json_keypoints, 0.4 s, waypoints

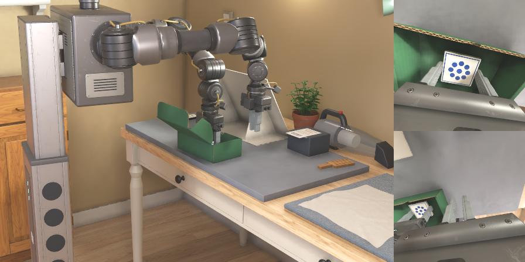R 606 -100 155, 0 0 -100, 24 -97 0, 15. L 503 59 57, 0 0 -100, 24 -97 0, 74. Base. Camera -375 -1782 733, 39 87 -29, 91 -41 1
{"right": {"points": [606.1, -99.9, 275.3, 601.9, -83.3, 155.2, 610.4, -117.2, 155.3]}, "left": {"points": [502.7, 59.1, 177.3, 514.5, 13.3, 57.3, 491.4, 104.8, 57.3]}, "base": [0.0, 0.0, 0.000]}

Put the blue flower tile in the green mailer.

{"right": {"points": [605.6, -99.8, 274.8, 601.4, -83.1, 154.8, 609.9, -117.1, 154.9]}, "left": {"points": [501.7, 59.4, 159.7, 514.9, 6.4, 39.7, 489.1, 112.6, 39.7]}, "base": [-0.1, 0.0, 0.000]}
